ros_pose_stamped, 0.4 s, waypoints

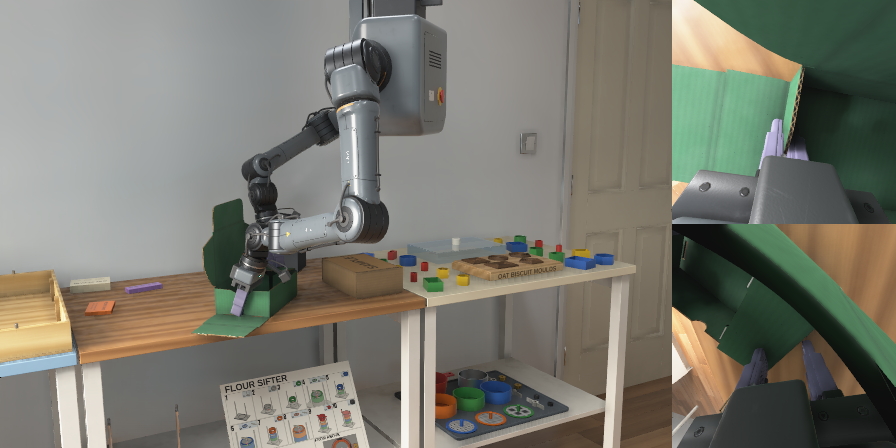R 386 -44 90, -24 17 -96, 78 -55 -29, 44. L 384 184 19, 35 3 -94, 11 -99 0, 7. Base. Camera -455 1664 515, 35 -92 -16, -94 -35 -2
right_pose: {position: {x: 0.3855, y: -0.0443, z: 0.0905}, orientation: {x: -0.879, y: -0.454, z: 0.070, w: 0.131}}
right_gripper: {position: 0.0443}
left_pose: {position: {x: 0.3844, y: 0.1840, z: 0.0190}, orientation: {x: -0.982, y: -0.052, z: -0.179, w: 0.008}}
left_gripper: {position: 0.0066}
base: {forward: 0.0000, left: 0.0000, turn_left: 0.000}

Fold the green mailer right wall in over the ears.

right_pose: {position: {x: 0.3887, y: -0.0380, z: 0.0866}, orientation: {x: -0.939, y: -0.318, z: 0.043, w: 0.123}}
right_gripper: {position: 0.0439}
left_pose: {position: {x: 0.3801, y: 0.1839, z: 0.0087}, orientation: {x: -0.984, y: -0.048, z: -0.171, w: 0.009}}
left_gripper: {position: 0.0000}
base: {forward: 0.0005, left: -0.0001, turn_left: 0.000}
